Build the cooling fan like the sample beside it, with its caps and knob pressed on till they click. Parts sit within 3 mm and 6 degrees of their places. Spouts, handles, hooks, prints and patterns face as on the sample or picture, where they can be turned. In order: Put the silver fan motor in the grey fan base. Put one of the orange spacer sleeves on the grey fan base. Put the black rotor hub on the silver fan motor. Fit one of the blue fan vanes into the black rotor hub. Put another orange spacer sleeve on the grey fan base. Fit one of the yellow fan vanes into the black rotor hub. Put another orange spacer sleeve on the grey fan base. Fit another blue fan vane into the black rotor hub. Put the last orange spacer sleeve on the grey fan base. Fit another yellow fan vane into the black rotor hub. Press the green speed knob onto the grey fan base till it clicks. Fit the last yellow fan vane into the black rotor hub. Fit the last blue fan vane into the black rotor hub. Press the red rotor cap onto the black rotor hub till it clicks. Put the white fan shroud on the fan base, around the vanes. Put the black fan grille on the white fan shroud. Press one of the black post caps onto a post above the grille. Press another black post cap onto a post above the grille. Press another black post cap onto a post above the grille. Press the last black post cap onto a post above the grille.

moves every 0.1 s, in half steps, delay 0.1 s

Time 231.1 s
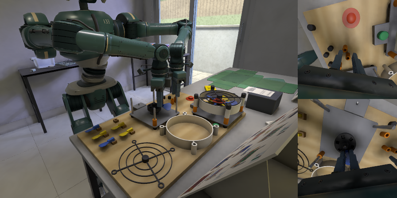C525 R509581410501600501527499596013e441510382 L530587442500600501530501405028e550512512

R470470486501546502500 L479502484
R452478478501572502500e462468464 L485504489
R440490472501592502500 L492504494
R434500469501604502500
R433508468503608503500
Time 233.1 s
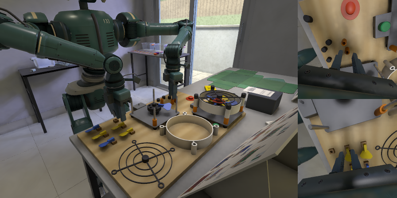C525 R470586391504600505567501425020e405502360 L526587439500600501530500405028e551512507

L501534502
L500528500
hold
hold
L500500500
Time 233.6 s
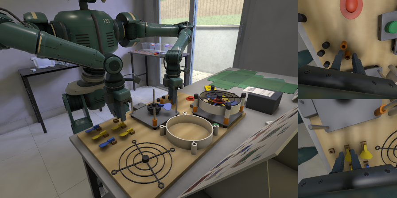C525 R470586391504600505567501426020e405502360 L526594439500600501530501405028e551515506

L500500500500500500472
hold
hold
hold
hold
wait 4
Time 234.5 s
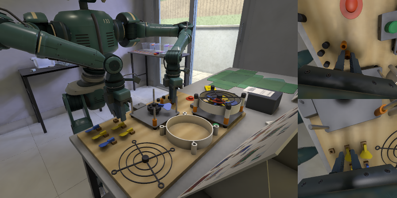C525 R470586391504600505567501426020e405502360 L526594439500600501530501405015e551515506

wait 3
L500484497500502500500
L499464490500506500500
L501438467500522500500
L502420443500540500500
L502414419500556500500e496458430
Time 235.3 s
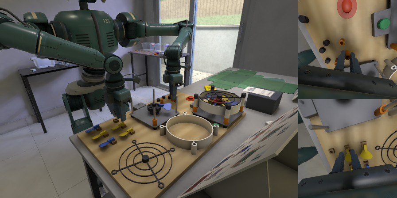C525 R470586391504600505567501426020e405502360 L526586436500600501523500403015e551512504

L500422408500564500500
L500442411500562500500
L501462423500554500500
L502486446500536500500
L501502470500520500500
